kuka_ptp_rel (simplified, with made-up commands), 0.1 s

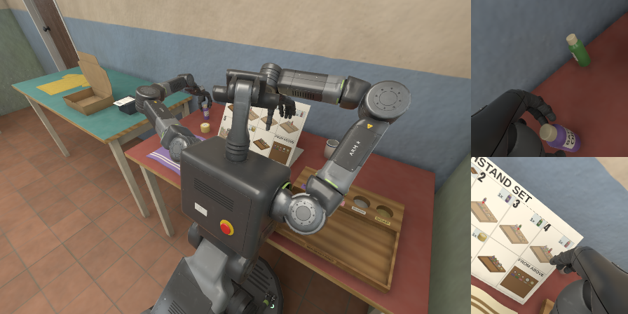R joints 143 12 -81 110 97 -98 99, 367 45 264, 0 0 -100, 100 0 0, 96, tips 15 -12 123, 21 106 124, 4 106 125, -13 107 122, -28 104 102. L joints -25 107 26 68 119 -48 -19, 539 613 77, 0 0 -100, -100 0 0, 43, tips 15 -17 124, 24 -75 126, 6 -75 125, -10 -40 66, -21 -39 59. Torso joints 158. Base. Camera -312 -300 707, 60 48 -64, 62 -79 -2

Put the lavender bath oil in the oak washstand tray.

L: PTP_REL {A1 -0.41, A2 0.14, A3 0.14, A4 -0.26, A5 0.32, A6 0.13, A7 -0.24}
L: GRIP(34.9)
L: SET_thumb({thumb_x 0.0, thumb_y -1.3, thumb_z 0.0})
L: SET_index({index_x 0.0, index_y 2.9, index_z 0.0})
L: SET_middle({middle_x 0.0, middle_y 1.9, middle_z 0.0})
